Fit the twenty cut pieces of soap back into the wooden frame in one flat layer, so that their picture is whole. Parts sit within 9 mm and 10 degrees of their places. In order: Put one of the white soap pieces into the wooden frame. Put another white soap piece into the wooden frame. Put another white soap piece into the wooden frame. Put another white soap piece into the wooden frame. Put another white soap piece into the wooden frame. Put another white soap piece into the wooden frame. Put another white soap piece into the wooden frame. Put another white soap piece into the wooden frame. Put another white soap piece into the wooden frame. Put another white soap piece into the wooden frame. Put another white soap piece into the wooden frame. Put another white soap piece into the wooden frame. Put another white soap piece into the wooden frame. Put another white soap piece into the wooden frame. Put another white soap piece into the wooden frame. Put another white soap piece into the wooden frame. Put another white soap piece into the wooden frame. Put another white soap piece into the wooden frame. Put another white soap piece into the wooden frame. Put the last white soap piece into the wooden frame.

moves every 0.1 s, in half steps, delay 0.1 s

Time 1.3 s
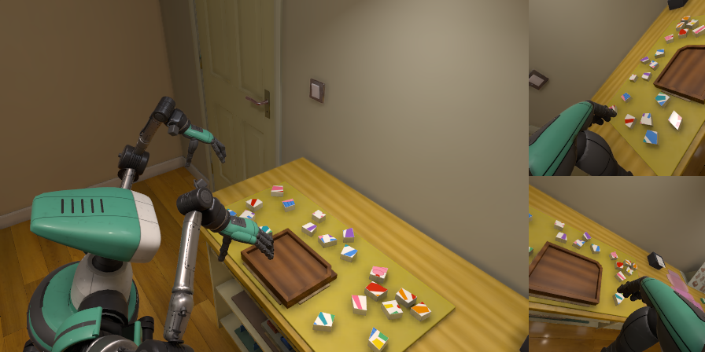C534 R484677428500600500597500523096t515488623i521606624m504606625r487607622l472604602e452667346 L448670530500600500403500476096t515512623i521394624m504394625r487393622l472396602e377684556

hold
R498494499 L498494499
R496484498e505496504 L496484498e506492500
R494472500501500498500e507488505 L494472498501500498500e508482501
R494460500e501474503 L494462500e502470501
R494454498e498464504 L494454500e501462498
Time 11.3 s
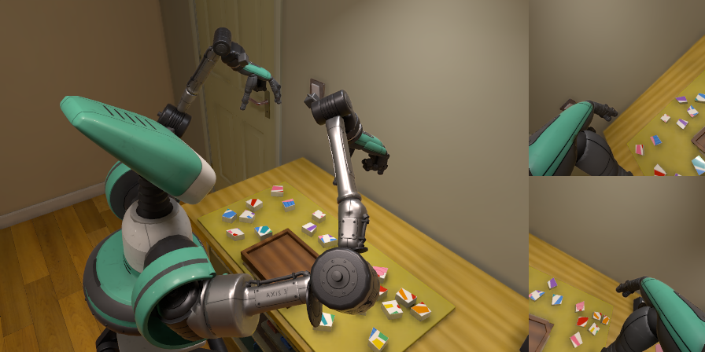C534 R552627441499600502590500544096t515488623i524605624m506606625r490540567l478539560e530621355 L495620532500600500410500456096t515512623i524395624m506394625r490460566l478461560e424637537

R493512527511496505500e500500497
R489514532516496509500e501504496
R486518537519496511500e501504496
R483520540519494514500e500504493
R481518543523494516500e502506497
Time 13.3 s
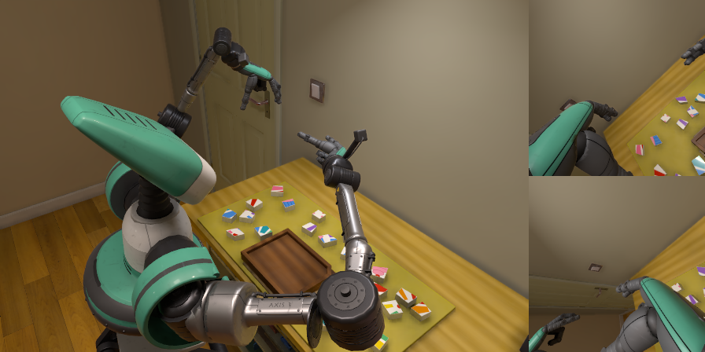C534 R532625485444481581566549557096t515488623i524605624m506606625r490540566l478539560e532630348 L495620532500600500410500456096t515512623i524395624m506394625r490460566l478461560e424637537

R540422499555524547500
R556422491557528551500
R577432479557534554500
R591450467554538554500
R600474454550544554500
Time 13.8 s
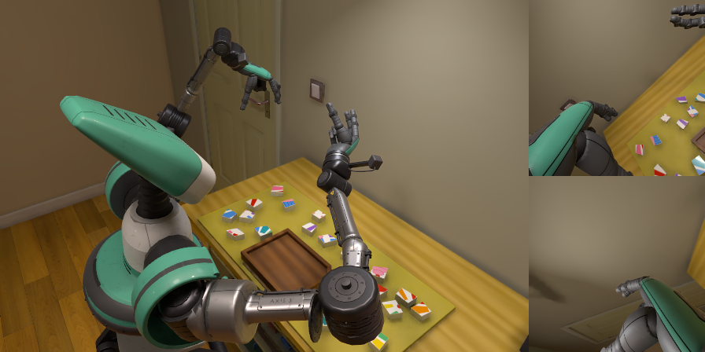C534 R550605482488425565558547566096t515488623i524605624m506606625r490540566l478539560e533631351 L495620532500600500410500456096t515512623i524395624m506394625r490460566l478461560e424637537

R601498443544548555500
R598520433542552555500e505508521
R600546424536556559500e507510525
R612574421526558566500e506514522
R619598428517550575500
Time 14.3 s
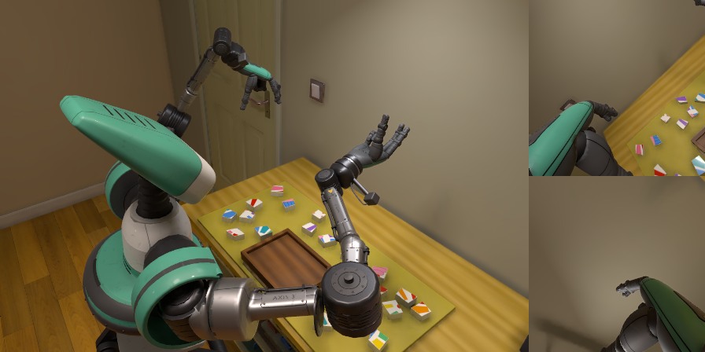C534 R580610463554419523561556556096t515488623i524605624m506606625r490540566l478539560e534634356 L495620532500600500410500456096t515512623i524395624m506394625r490460566l478461560e424637537

R612610438512542578500
R596618443512536578500
R572624449515530578500
R548624451515526578500
R526622457514524577500
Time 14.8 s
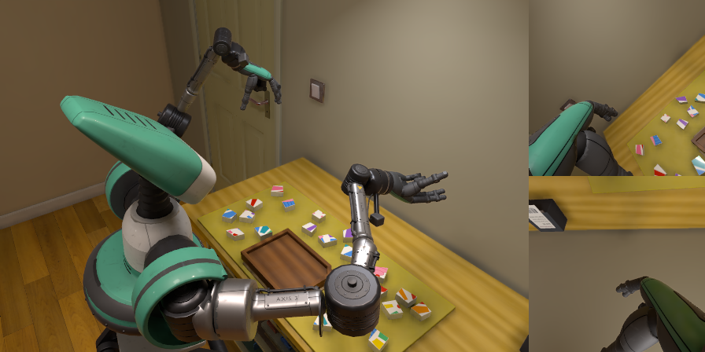C534 R607644445596475489527584547096t515488623i524605624m506606625r490540566l478539560e536640361 L495620532500600500410500456096t515512623i524395624m506394625r490460566l478461560e424637537

R506616465515522575500e501518508
R490610473517520572500e501516508
R477598481517518569500e502520511
R468586489518514567500e502522511
R461576496520512564500e501520508
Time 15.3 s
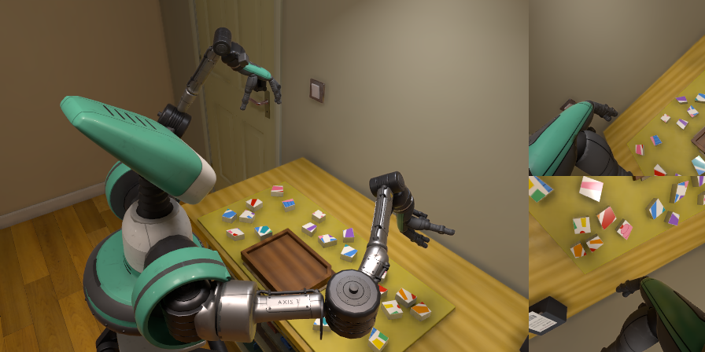C534 R606676437586543472479579558096t515488623i524605624m506606625r490540566l478539560e536646364 L495620532500600500410500456096t515512623i524395624m506394625r490460566l478461560e424637537

R456562500518510560500e500518507
R453550503519508556500e500520507
R454540506520508554500e500518507
R457530508519508549500e500514507
R460520511519506546500e498514506
